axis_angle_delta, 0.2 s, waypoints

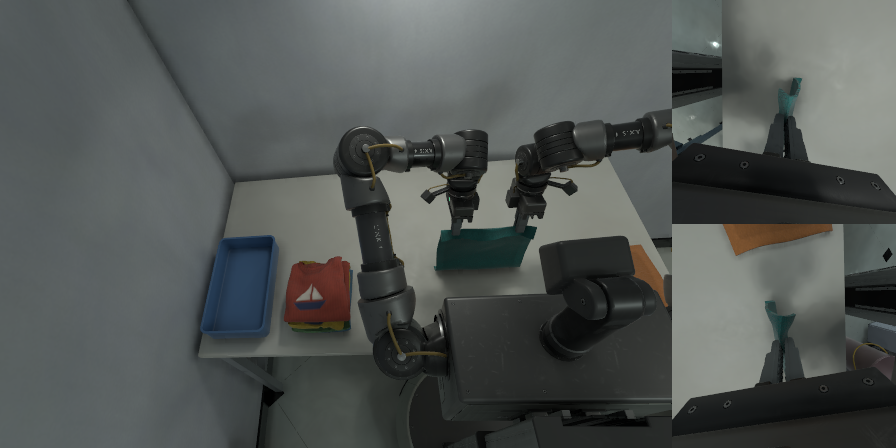R 406 -77 207, -25 0 -97, -97 2 25, 5. L 408 85 207, -25 1 -97, 97 -2 -25, 4. Base. Camera -127 278 1074, 55 13 -83, 1 -99 -14

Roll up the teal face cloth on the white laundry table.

right position: 2.2 -0.1 -1.8; rotation: 0.38 -0.92 0.02 0.9; gripper: 0.7
left position: 2.2 0.0 -1.8; rotation: -0.18 -0.97 -0.16 0.4; gripper: 0.1
